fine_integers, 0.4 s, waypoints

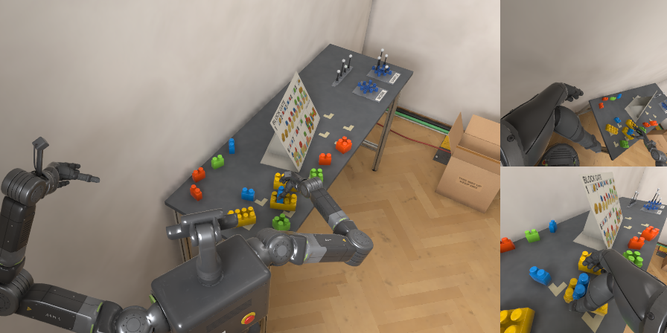R 384 -556 104, 40 40 -82, 72 -70 1, 80, tips 15 -1 125, 21 94 126, 4 95 126, -12 95 121, -27 92 108. L 372 160 637, 0 -81 -58, -93 -21 30, 96, tips 15 12 123, 21 -106 124, 4 -106 125, -13 -107 122, -28 -104 102. Base. Camera -576 259 1540, 57 -39 -72, -56 -83 0
38398,-55635,10378,-25799,-10922,-8051,8025,1456,-67,12463,2054,9441,12567,430,9477,12574,-1217,9466,12143,-2681,9241,10794,37219,15979,63745,18782,-12763,6559,9600,1503,1198,12309,2111,-10567,12423,398,-10621,12530,-1256,-10690,12154,-2815,-10438,10221,0,0,0

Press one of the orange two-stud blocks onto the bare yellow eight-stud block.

44908,-51497,13195,-26529,-9471,-8401,8075,1468,-140,12455,2050,9461,12564,435,9497,12574,-1212,9488,12140,-2769,9582,10629,37213,16005,63740,18752,-12765,6543,9600,1502,1195,12310,2112,-10562,12425,398,-10616,12531,-1257,-10692,12153,-2816,-10436,10223,19,24,0
